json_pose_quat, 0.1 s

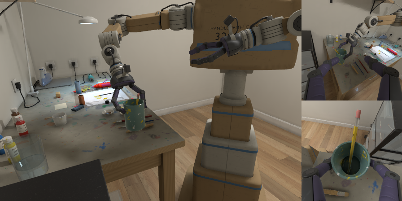R 418 -352 925, 38 54 -75, 81 -58 -1, 68, tips 0 -44 146, 0 40 143. L 328 -151 1100, 17 -94 -29, -93 -25 26, 60, tips 0 38 146, 0 -38 146. Camera 971 -49 1185, -86 -36 -35, -37 93 -5
{"right": {"position": [0.418, -0.352, 0.925], "rotation": [0.164, -0.834, -0.425, -0.311], "gripper": 0.068, "thumb": [0.000, -0.044, 0.146], "index": [0.000, 0.040, 0.143]}, "left": {"position": [0.328, -0.151, 1.100], "rotation": [0.440, 0.682, -0.424, 0.401], "gripper": 0.060, "thumb": [0.000, 0.038, 0.146], "index": [0.000, -0.038, 0.146]}}

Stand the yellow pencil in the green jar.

{"right": {"position": [0.453, -0.380, 0.894], "rotation": [0.136, -0.864, -0.364, -0.321], "gripper": 0.053, "thumb": [0.000, -0.018, 0.141], "index": [0.000, 0.005, 0.132]}, "left": {"rotation": [0.440, 0.682, -0.425, 0.401], "gripper": 0.059, "thumb": [0.000, 0.039, 0.146]}}
